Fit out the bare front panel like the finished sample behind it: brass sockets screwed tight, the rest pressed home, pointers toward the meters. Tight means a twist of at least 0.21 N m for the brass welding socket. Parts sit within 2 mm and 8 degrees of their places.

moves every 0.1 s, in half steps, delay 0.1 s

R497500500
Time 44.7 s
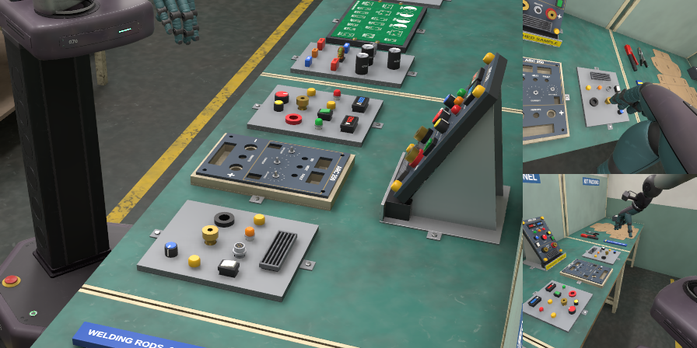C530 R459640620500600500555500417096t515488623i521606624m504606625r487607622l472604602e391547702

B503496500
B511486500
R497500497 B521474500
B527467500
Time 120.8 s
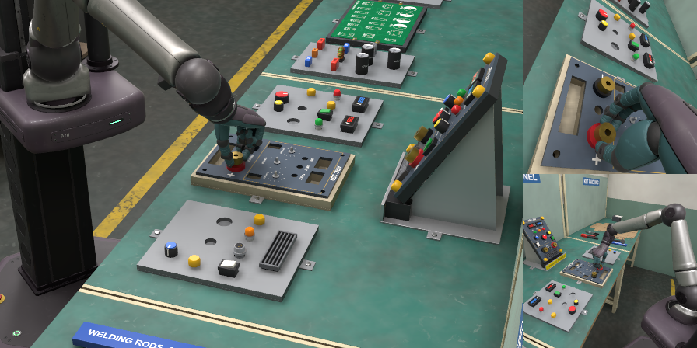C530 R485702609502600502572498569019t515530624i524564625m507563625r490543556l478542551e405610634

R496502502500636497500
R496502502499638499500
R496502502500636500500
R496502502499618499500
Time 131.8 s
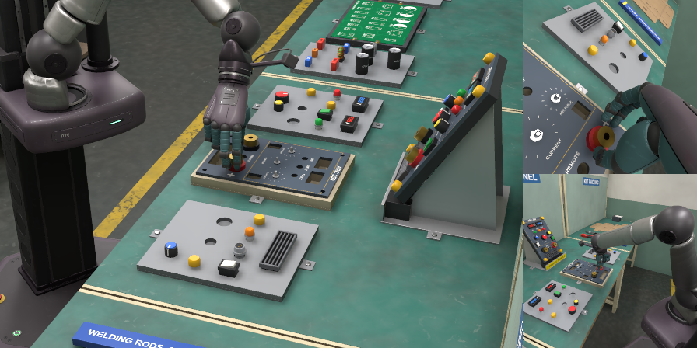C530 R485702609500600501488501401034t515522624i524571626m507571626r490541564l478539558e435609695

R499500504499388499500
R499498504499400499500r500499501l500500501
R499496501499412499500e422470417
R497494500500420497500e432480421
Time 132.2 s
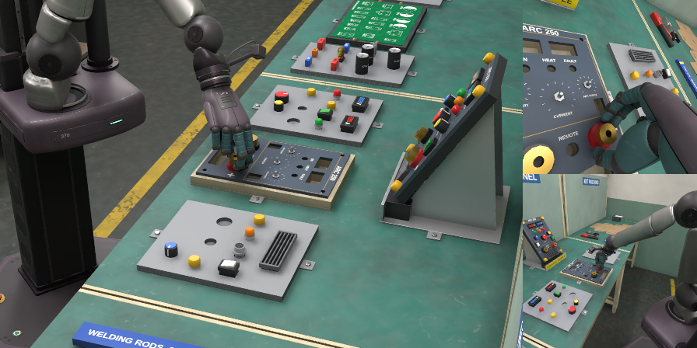C530 R485702610499600501553501415034t515522624i524571626m507571626r490540566l479539560e416598681

R499494499500426497500
R497494497500428497500e446494426
R497494497499428499500
R499494499499426499500e460504432
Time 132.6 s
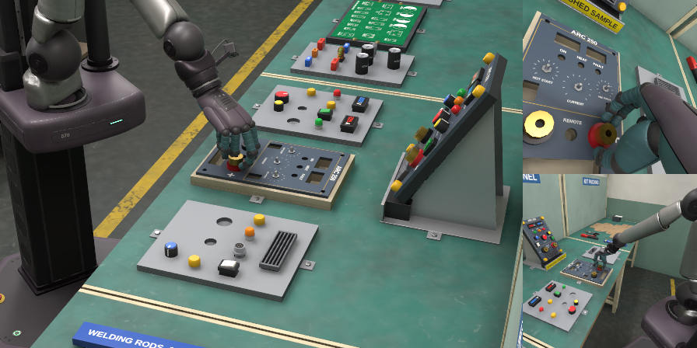C530 R485702610499600500582501443034t515522624i524571626m507571626r490540566l479539560e407597669

R500496500500426497500
R499496501500416497500
R500496500500398497500
R500496500500380497500
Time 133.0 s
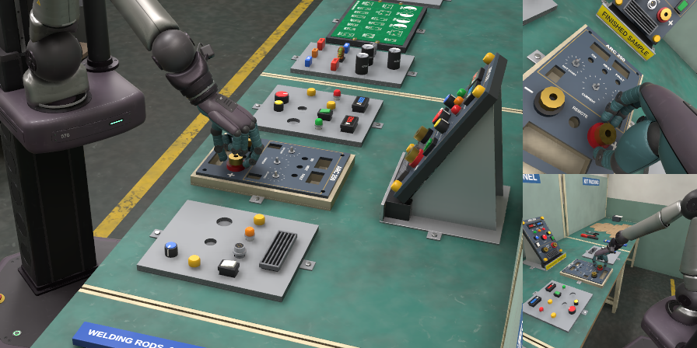C530 R485702610499600500599501484034t515522624i524571626m507571626r490540566l479539560e403599657

R499496499501368499500
R497496500501362499500
R496498499501362499500e537564397
R494500500501370499500t500505500i499494500m500494500
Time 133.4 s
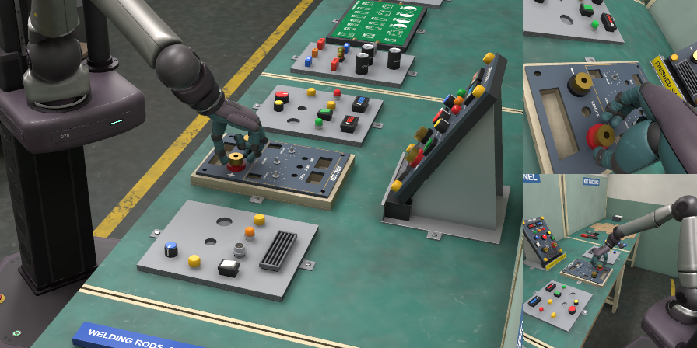C530 R486701610500600499584500554034t515522624i524571626m507571626r490540566l479539560e404606641

R493502499501388501500
R494502500501416501500t500505500i500494500m500494500
R496502499501450501500t500499500i500494500m500494500
R497500500500486500500i500499500m500494500
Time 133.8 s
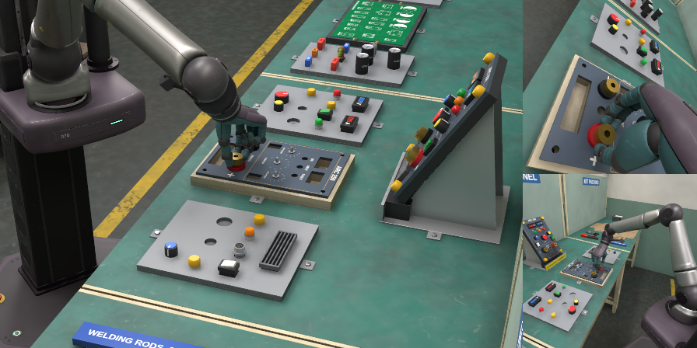C530 R485702610500600500549500587024t516526625i524566626m507565626r490540566l479539560e410613632

R497500500500524500500t500505499i499497499m500498499
R496500499499560501500t501515497i499493498m499495497r500500498l500500498
R496500499500594500500t502522494i499489497m499491495r500500497
R497500500500616500500t502519494l501500497
